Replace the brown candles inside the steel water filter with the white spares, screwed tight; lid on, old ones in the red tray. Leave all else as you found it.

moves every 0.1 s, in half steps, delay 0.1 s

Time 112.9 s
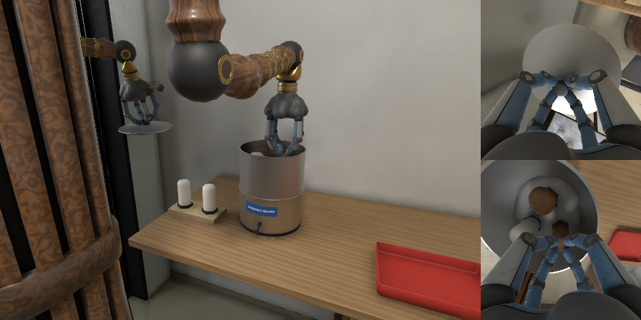C519 R534561460500600500550501413022t500479678i521500679m500521679r479500679e482500370 L396550545506594532560522423027t500524676i523500676m500477676r477500676e306464467

R502512497500412500500i500499500r500501500 Li464495475m503535476
R501512498500406500500t500499501
R501512498500406500500i500498500r500503500
R502512497502404501500
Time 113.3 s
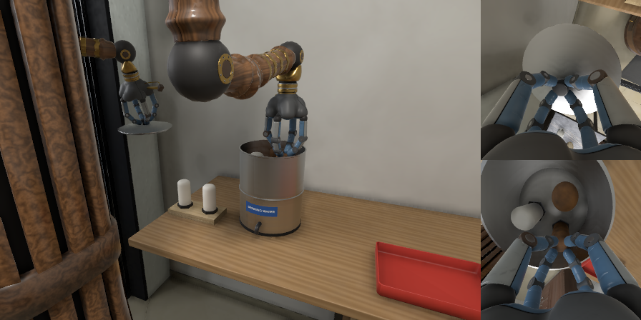C519 R534561460500600500591500459022t500479679i521501679m499521679r478498679e483500370 L396550545506594532560522423027t500524676i523500676m500477676r476500676e306464467

R501510496502404501500i500498500
R499510497501404498500i500498500r501504500
R499510497501404498500
R501510496500406500500r501505500
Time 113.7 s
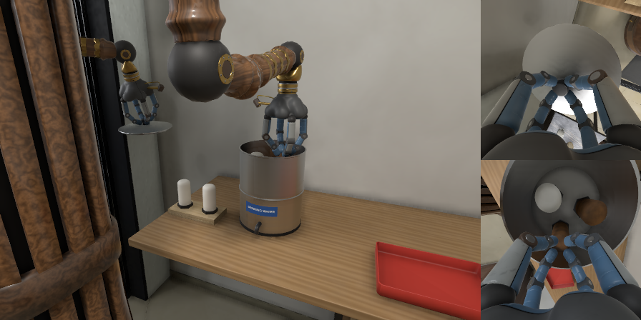C519 R534561460500600500595500530022t500479679i521501679m500521679r478498678e482500370 L396550545506594532560522423027t500524676i523500676m500477676r476500676e306464467

R501510496500406500500i500498500r501505501
R501510496500404500500
R501510496500404500500m500501500
R501510496500406500500i499497500
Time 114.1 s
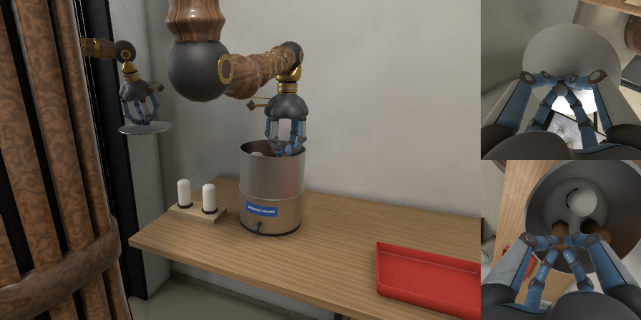C519 R534561460500600500551500586022t500479679i522501679m500521679r478501679e482500370 L396550545506594532560522423027t500524676i523500676m500477676r476500676e306464467

R501510496500406500500
R501510496500404500500i498497500r501502500
R501510496500404500500
R501510496500406500500m500499500
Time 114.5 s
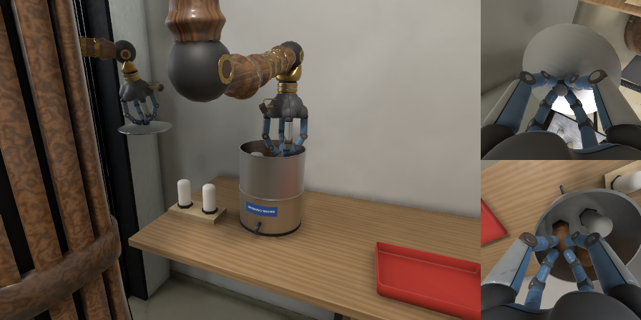C519 R534561460500600500491500600023t500479679i523501679m500522679r479501679e483500370 L396550545506594532560522423027t500524676i523500676m500477676r476500676e306464467

R502510497500406500500t500499500i497497500r501501500
R502512497500406500500
R501512496501404498500
R502512497501404498500i497496500r501500499
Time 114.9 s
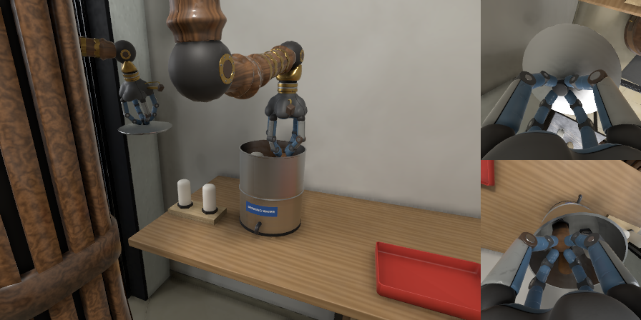C519 R534561460499600500422499562023t500479679i522501679m500522679r479501679e483500370 L396550545506594532560522423027t500524676i523500676m500477676r476500676e306464467

R502512497500406500500
R502512497500406500500
R502512497503404499500r502500499
R502510497503404499500i498495500
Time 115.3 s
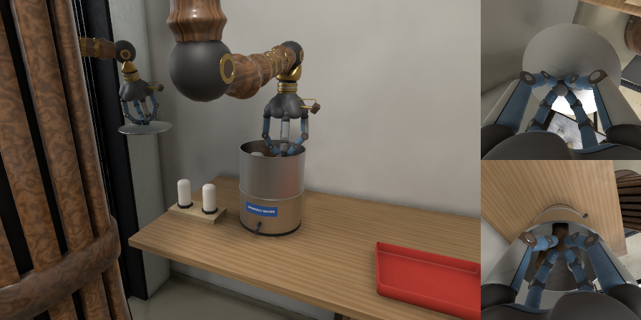C519 R534560460499600499400499495023t500478679i521501679m500521679r478501679e483500370 L396550545506594532560522423027t500524676i523500676m500477676r476500676e306464468

R502510497503406499500r503499499
R501512498503410499500
R501512498503440499500r504499499
Rt500501500i498494500
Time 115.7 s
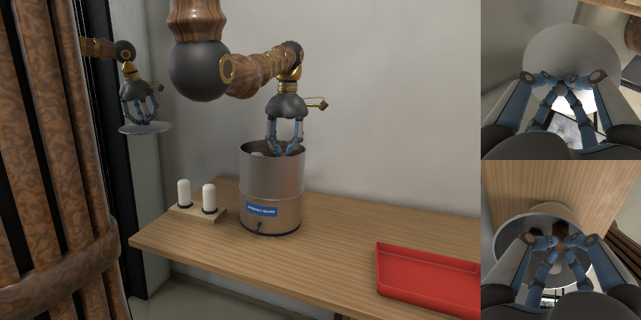C519 R534560460499600500421499438023t500478679i521501679m499521679r477501679e483500370 L396550545506594532560522423027t500524676i523500676m500477676r476500676e306464468

hold
Rm501499500r505499498
R503510499500498500500i499494499
R501500498i499493499r505498498
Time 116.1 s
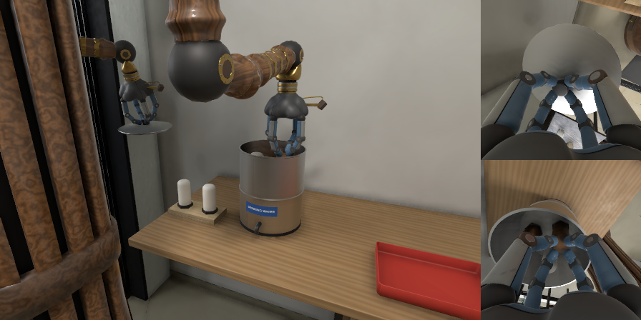C519 R534560460500600500427500432023t500478679i521501679m500521679r477501679e483500370 L396550545506594532560522423027t500524676i523500676m500477676r476500676e306464468

R501490498502502501500
R502488497502534501500r504499498
R501492496500572500500i500503500m500501500r499500500
R498496496500590500500i501505501m500501500
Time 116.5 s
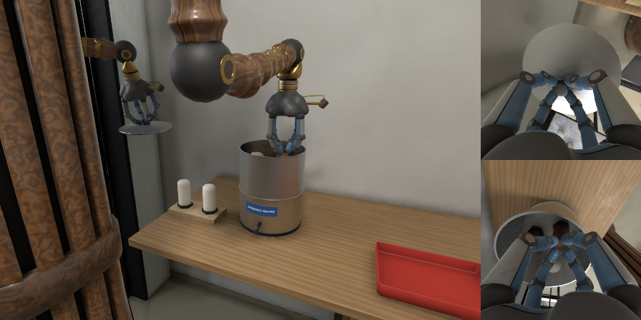C519 R535559461499600500415500447022t500479679i520494678m500521679r482499678e483500370 L397550545506595532560522423027t500524676i523500676m500477676r476500676e306464467

R499498497500594500500r497501501
R502500497500592500500i501503500
R502500497500592500500
R501500498500592500500
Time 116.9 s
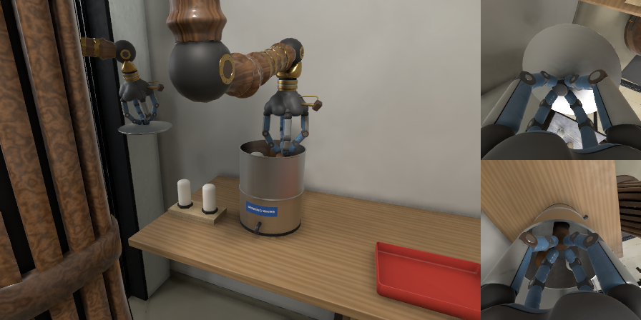C519 R534559460500600500403500525023t500479679i521500679m500522679r479500678e483500370 L396550545506594532560522423027t500524676i523500676m500477676r476500676e306464467

R501500498500592500500
R501500496499592502500
R501500496501592503500
R499498497500592500500 Lt500478487
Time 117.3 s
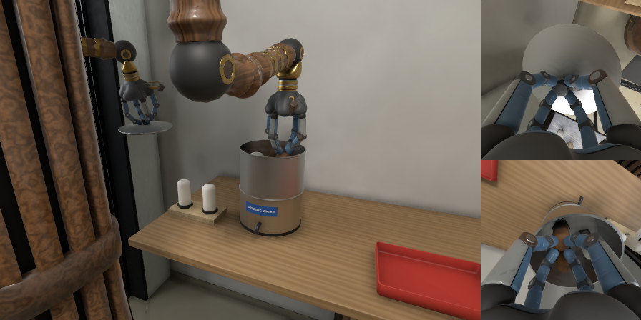C519 R534559460499600500443499582023t500479679i521500679m500522679r479500678e483500370 L397550545506595532560522423027t500524676i523500676m500477676r476500676e306464467

R499498497500594500500
R501500498500594500500
R502500497500592500500
R502500497500592500500
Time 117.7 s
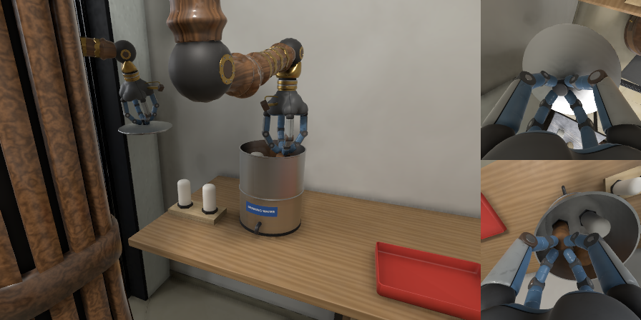C519 R534559460500600500512500599023t500479679i521500679m500522679r479500678e483500370 L396550545506595532560522423027t500524676i523500676m500477676r476500676e306464467

R502500497502592501500
R501500496502592501500
R501498496499592502500
R499500497499586502500
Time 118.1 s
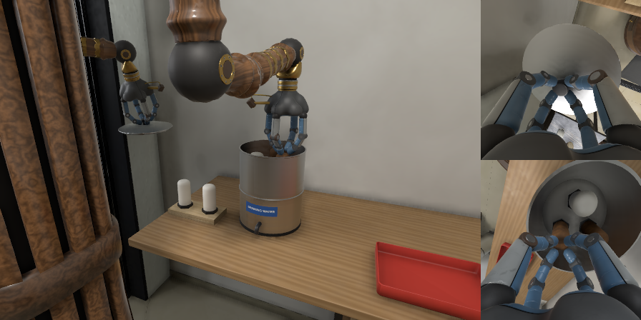C519 R534559460500600500569500573023t500479679i521500679m500522679r479500678e483500370 L397550545506595532560522423027t500524676i523500676m500477676r476500676e306464467

R501512498500552500500
R502522497500510500500
R501514496502462501500
R501510496503424499500
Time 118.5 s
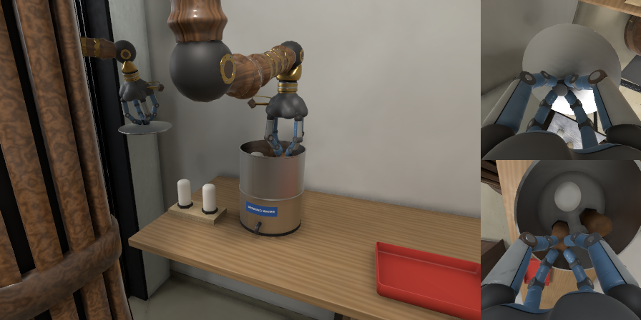C519 R534560460499600500585501552023t500479679i522501678m500522679r479499678e483500370 L396550545506594532560522423027t500524676i523500676m500477676r476500676e306464467

R499510497501408498500
R499510497500404500500t500499500i499499501r500501501
R502510497500404500500
R502510497500406500500
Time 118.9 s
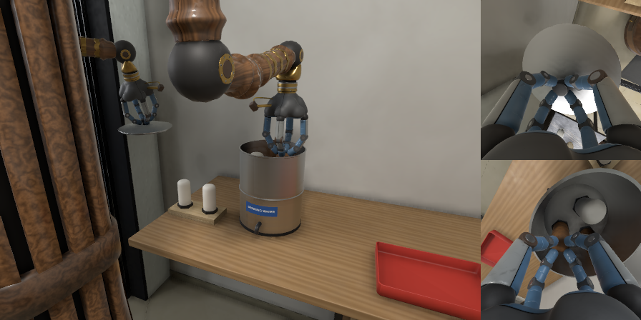C519 R534560461500600500533500594023t500479679i522501679m500522679r479499678e483500370 L396550545506594532560522423027t500524676i523500676m500477676r476500676e306464467

R501512496500406500500i499499500r500501501
R501512496500404500500
R501512496500404500500r500502501
R501512496501406498500i499497500
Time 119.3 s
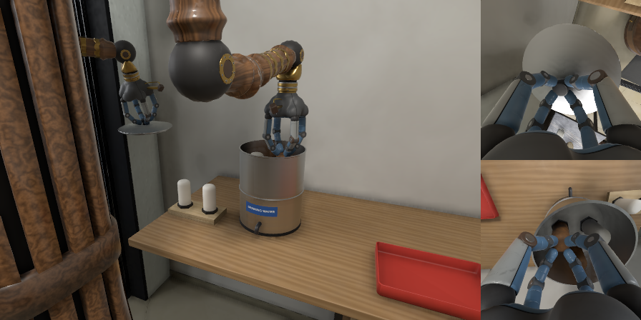C519 R534560461499600500454499589023t500478679i522502679m500522679r479498679e483500370 L396550545506594532560522423027t500524676i523500676m500477676r476500676e306464467

R501512496501406498500
R502510497500404500500t500500501i498496500r500503501
R502510497500404500500
R501510496501418498500i498495500r500503501
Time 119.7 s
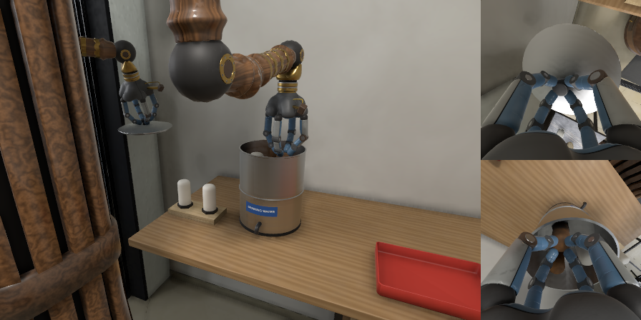C519 R534560461499600500411499545023t500479679i522502679m500522679r479499679e483500370 L396550545506594532560522423027t500524676i523500676m500477676r476500676e306464467

R501512496501454498500r500503500
R502512497500484500500i497494500
hold
hold
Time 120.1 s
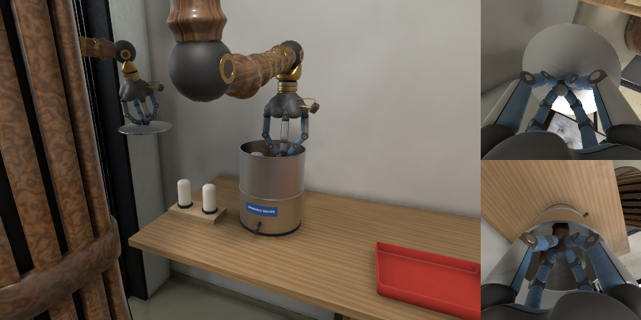C519 R534560460500600500401500517023t500479679i522502679m500522679r478501679e483500370 L396550545506594532560522423027t500524676i523500676m500477676r476500676e306464467

hold
R501504498t500497499i501494499m500503500r497501499
R501498498t500490499i508493499m500508500r490501499
Rt500485499i514495499m500512500r485500499
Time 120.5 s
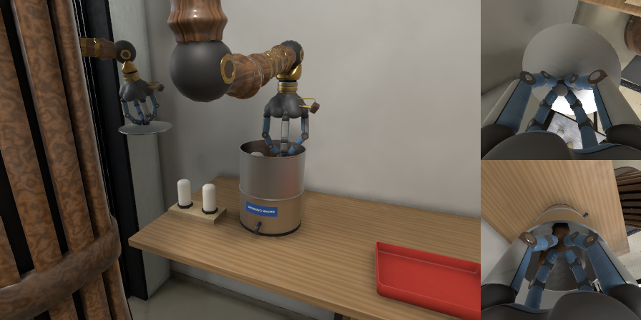C519 R534560460500600500401500517027t500477679i522498679m500523679r477502679e483500370 L396550545506595532560522423027t500524676i523500676m500477676r476500676e306464467

R501500496t500490500i512501500r490499500
R499504494t500497500i507504501r496498501
R498506496i502505500
R499510497i500503500
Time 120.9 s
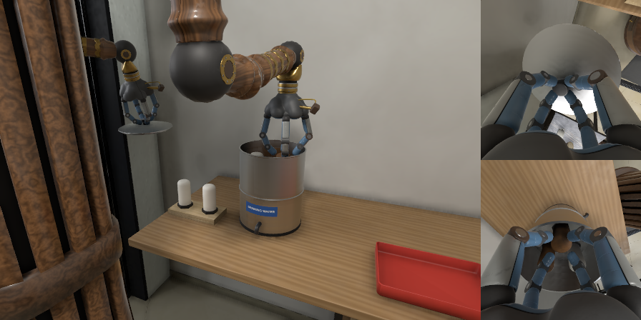C519 R534561460500600500401500517048t500465679i534498679m500534679r466500679e483500370 L397550545506595532560522423027t500524676i523500676m500477676r476500676e306464467

R501512498
R502514497
R502512497
R501510496
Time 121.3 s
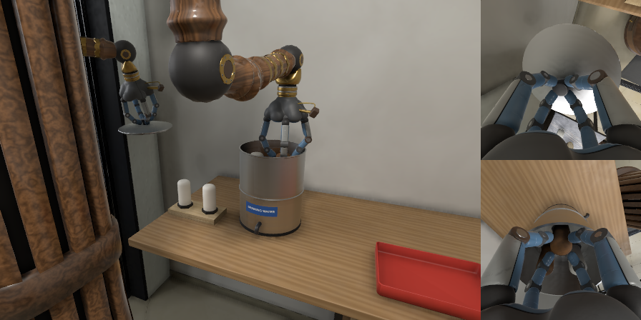C519 R534564461500600500401500516048t500466679i532501678m500534679r466500679e483500370 L396550545506595532560522423027t500524676i523500676m500477676r476500676e306464467

R501508496i502499501
hold
Ri504499502
Rt500502500m500497500r504500500
Rt500504500i503499501m500495500r506500500
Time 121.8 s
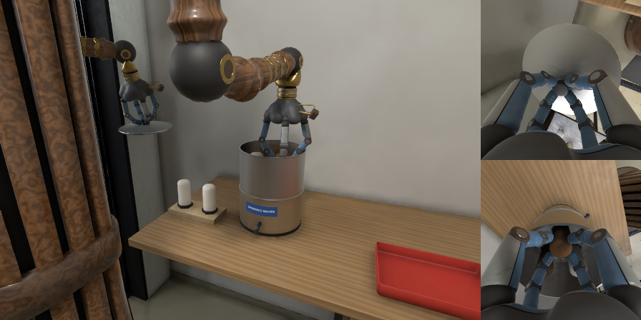C519 R534565461500600499401500517047t500466679i532501678m500534679r467500679e483500370 L396550545506595532560522423027t500524676i523500676m500477676r476500676e306464467

Rt500504501
Rt500504500m499500499r500500499
Rt500505497i492499497m499490496r510500495
Rt500516491i476499488m499473486r527500486
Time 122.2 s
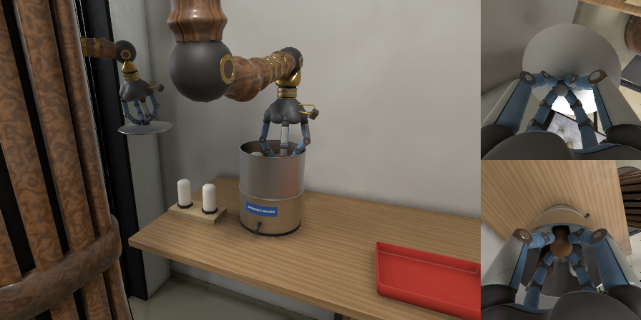C519 R534565461500600500401500517043t500470679i531501678m500532679r469500679e483500370 L396550545506595532560522423027t500524676i523500676m500477676r476500676e306464467

Rt500526484i463499477m500460475r541500474
Rt500528483i460499474m500458472r543501471
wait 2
R501498496
R501492496
R501488496
